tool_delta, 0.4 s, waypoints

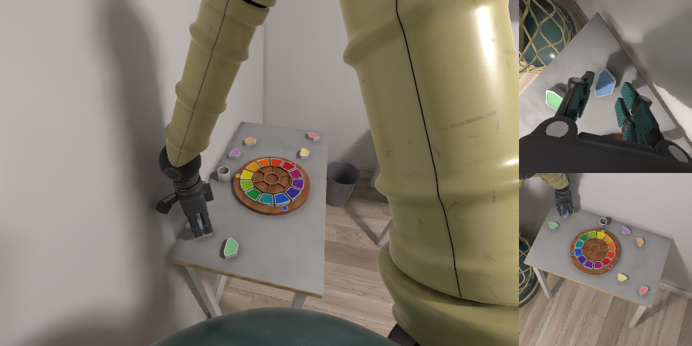R -166 554 367, 1 100 0, -35 0 94, 47. Base. Camera 608, 0 70 71, 100 0 0

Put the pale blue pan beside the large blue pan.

R502500523500500501500 B500500500
